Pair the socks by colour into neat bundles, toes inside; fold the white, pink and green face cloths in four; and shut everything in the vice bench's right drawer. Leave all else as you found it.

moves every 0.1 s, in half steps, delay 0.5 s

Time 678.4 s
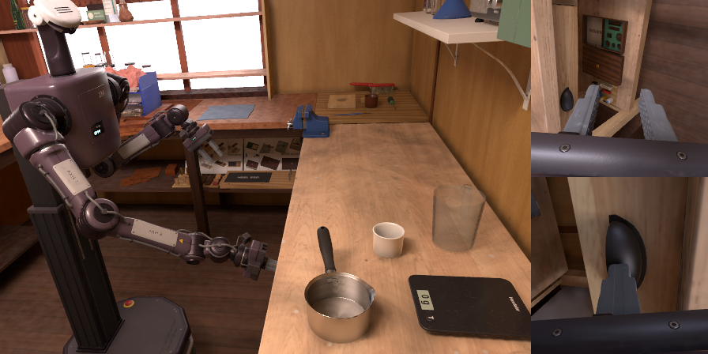C525 R505688486594531484530405495000e380626475 L445640600557582491419558512040e336639609

R518498508
R518498508
R520498508
R522498509
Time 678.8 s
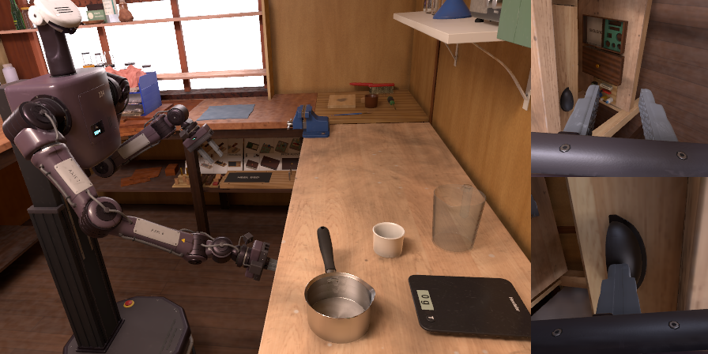C525 R506688486594531484530405495000e381626477 L446640600557582491419558512040e336639609

R526498507
R503502501500500500500
hold
hold
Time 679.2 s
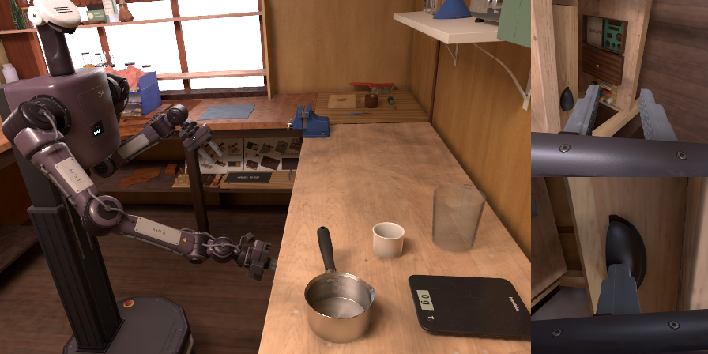C525 R507688486594531484530405495000e382625478 L445639600557582491419558512040e335639609

hold
hold
hold
R498502501
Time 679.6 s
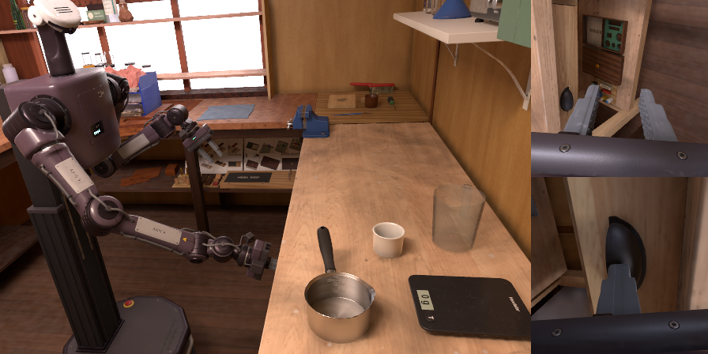C525 R507688486594531483530405495000e382626478 L446640600557582491419558512040e335639609

R488500502501498502510 L500500500500500500503
R470498505501498504507
R452494507501498504513 L494498500500500500507
R441490509501498504500
R438488510500498504519 L496498501500500500511
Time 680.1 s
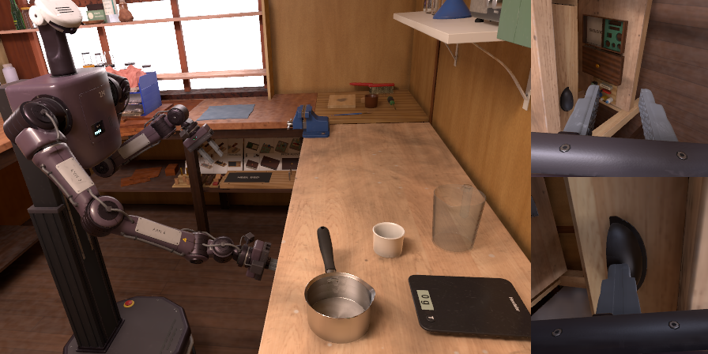C525 R507688486594531483530405495000e382626478 L446640600557582491419558512040e335639609

R438484510500498506500
R438482510501500508540 L500500500500500500508
R440478510501500508534
R440476511502498510532 L498500501500500500507
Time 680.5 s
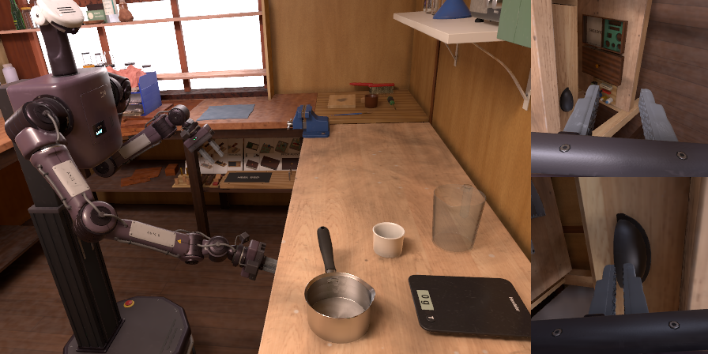C525 R501688487593533485532406495011e376626471 L446640600557582491419557512043e335638609

R442472511502500510500
R442472511502500510515e472480464 L499498503499500498507
R444470510502500510500e474476465
R444470510502500512511 L498500501500500500507
